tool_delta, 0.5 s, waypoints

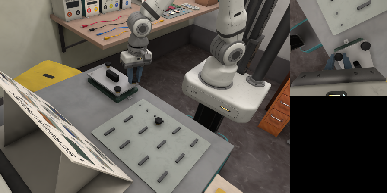R 8 484 691, 0 100 0, -88 0 -48, 26. Camera 544, 7 63 77, 99 -11 0

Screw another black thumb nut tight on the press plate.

R500500501500499617492
